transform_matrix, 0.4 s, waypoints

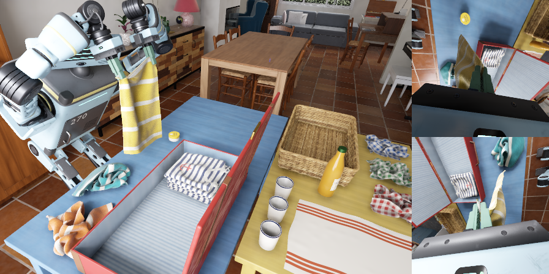R 469 -105 421, 37 6 -93, -93 1 -37, 4. L 468 89 423, 38 -7 -92, 92 1 38, 3. Base. Camera 1113 -774 740, -34 77 -54, 90 43 4
right matrix: 0.017 -0.929 0.369 0.469 -0.998 0.007 0.063 -0.105 -0.061 -0.369 -0.927 0.421; gripper: 0.004
left matrix: 0.020 0.923 0.384 0.468 0.998 0.005 -0.066 0.089 -0.063 0.384 -0.921 0.423; gripper: 0.003
base: 0.000 0.000 0.000

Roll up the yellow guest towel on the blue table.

right matrix: 0.013 -0.928 0.372 0.469 -0.998 0.010 0.059 -0.105 -0.059 -0.372 -0.926 0.419; gripper: 0.000
left matrix: 0.020 0.923 0.385 0.468 0.998 0.006 -0.066 0.090 -0.064 0.385 -0.921 0.422; gripper: 0.000
